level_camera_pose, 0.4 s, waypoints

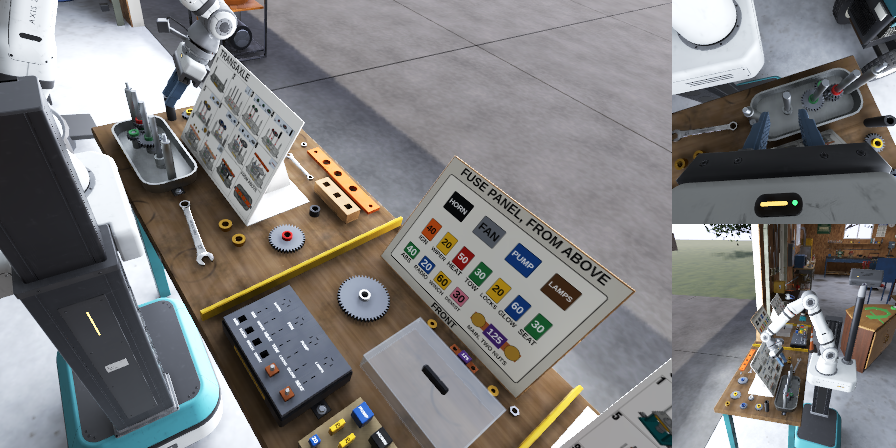R -338 556 925, -53 82 -21, -38 -1 92, 39. Base. Camera 774, 9 71 70, 99 -13 0
R415639481447582479462499592039 B500500500

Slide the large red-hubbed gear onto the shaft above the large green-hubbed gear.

R447637458443582496493500600039
